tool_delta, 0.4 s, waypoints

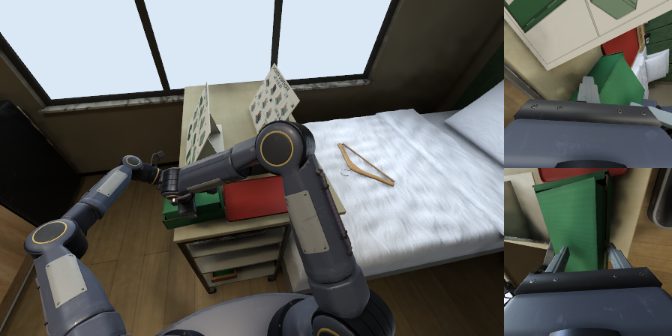R -215 636 413, -8 94 33, 23 34 -91, 73. L -260 683 527, 79 61 8, 58 -69 -43, 0. Base. Head -12 47. Camera 727, 0 73 68, 100 0 0

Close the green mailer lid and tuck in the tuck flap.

R499505506494500500504 L500500500500500500501 B500500500
